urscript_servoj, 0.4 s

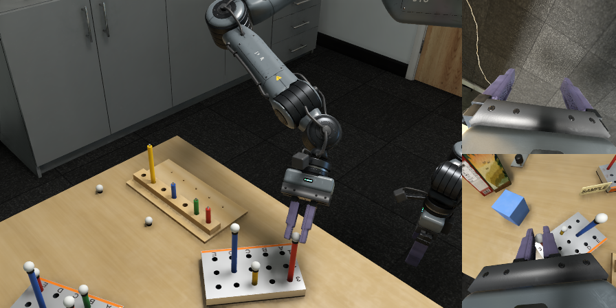R joints 49 54 -74 102 -24 -54 -75, 600 -292 901, 72 -12 -69, -17 -99 0, 19. L joints -2 -5 -28 86 -1 -78 102, 383 2 702, 8 -15 -99, -95 27 -12, 94. Torso joints 462. Base. Camera 1294 -296 1594, -79 -15 -59, -19 98 1
servoj([0.8512, 0.9475, -1.2904, 1.7760, -0.4251, -0.9358, -1.3098]) # right
rq_move(204) # right
servoj([-0.0429, -0.0803, -0.4834, 1.4929, -0.0195, -1.3543, 1.7781]) # left
rq_move(0) # left
set_torso([0.462])
set_base([0.000, 0.000, 0.0000])

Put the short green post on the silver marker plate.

servoj([0.8510, 0.9460, -1.2872, 1.7743, -0.4345, -0.9354, -1.3055]) # right
rq_move(171) # right
set_base([0.000, 0.000, -0.0004])
